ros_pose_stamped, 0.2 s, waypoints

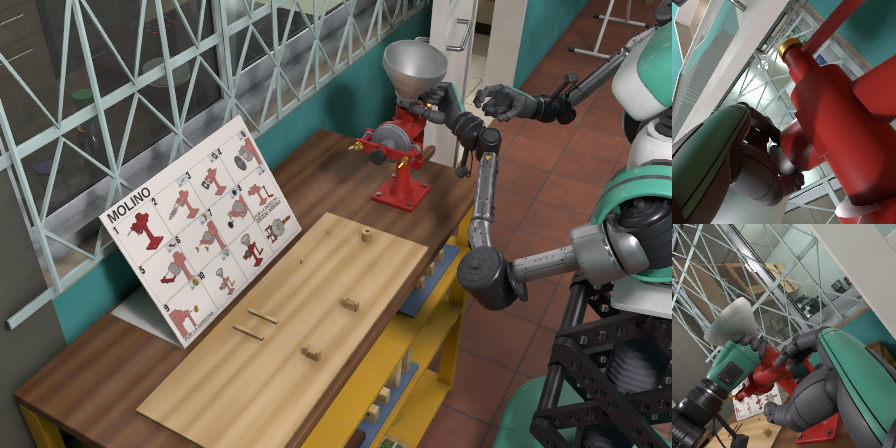R 429 -245 208, 26 96 -1, 91 -25 34, 46, tips 15 16 124, 24 77 125, 6 78 125, -10 40 66, -21 39 60. L 592 -112 270, 95 18 24, -17 98 -7, 20, tips 18 -22 124, 16 -68 125, 6 -45 63, -10 -43 56, -22 -41 51. Base. Camera 140 1250 1024, 33 -71 -62, -91 -42 0
right_pose: {position: {x: 0.4287, y: -0.2446, z: 0.2083}, orientation: {x: -0.481, y: -0.521, z: -0.626, w: 0.325}}
right_gripper: {position: 0.0461}
right_thumb: {thumb_x: 0.0149, thumb_y: 0.0162, thumb_z: 0.1245}
right_index: {index_x: 0.0238, index_y: 0.0771, index_z: 0.1254}
right_middle: {middle_x: 0.0065, middle_y: 0.0775, middle_z: 0.1253}
right_ring: {ring_x: -0.0098, ring_y: 0.0400, ring_z: 0.0660}
right_little: {little_x: -0.0213, little_y: 0.0394, little_z: 0.0595}
left_pose: {position: {x: 0.5920, y: -0.1116, z: 0.2704}, orientation: {x: -0.082, y: 0.613, z: 0.046, w: 0.785}}
left_gripper: {position: 0.0196}
left_thumb: {thumb_x: 0.0180, thumb_y: -0.0219, thumb_z: 0.1243}
left_index: {index_x: 0.0156, index_y: -0.0685, index_z: 0.1251}
left_middle: {middle_x: 0.0064, middle_y: -0.0446, middle_z: 0.0630}
left_ring: {ring_x: -0.0103, ring_y: -0.0432, ring_z: 0.0561}
left_little: {little_x: -0.0220, little_y: -0.0414, little_z: 0.0513}
base: {forward: 0.0000, left: 0.0000, turn_left: 0.000}

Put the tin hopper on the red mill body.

right_pose: {position: {x: 0.4282, y: -0.2445, z: 0.2086}, orientation: {x: -0.481, y: -0.521, z: -0.626, w: 0.325}}
right_gripper: {position: 0.0463}
right_thumb: {thumb_x: 0.0151, thumb_y: 0.0157, thumb_z: 0.1245}
right_index: {index_x: 0.0238, index_y: 0.0773, index_z: 0.1254}
right_middle: {middle_x: 0.0065, middle_y: 0.0774, middle_z: 0.1253}
right_ring: {ring_x: -0.0098, ring_y: 0.0400, ring_z: 0.0661}
right_little: {little_x: -0.0208, little_y: 0.0387, little_z: 0.0589}
left_pose: {position: {x: 0.5893, y: -0.1146, z: 0.2669}, orientation: {x: -0.072, y: 0.620, z: 0.054, w: 0.780}}
left_gripper: {position: 0.0046}
left_thumb: {thumb_x: 0.0193, thumb_y: -0.0624, thumb_z: 0.1080}
left_index: {index_x: 0.0220, index_y: -0.0288, index_z: 0.1062}
left_ring: {ring_x: -0.0106, ring_y: -0.0427, ring_z: 0.0556}
left_little: {little_x: -0.0213, little_y: -0.0406, little_z: 0.0520}
base: {forward: 0.0000, left: -0.0001, turn_left: 0.000}
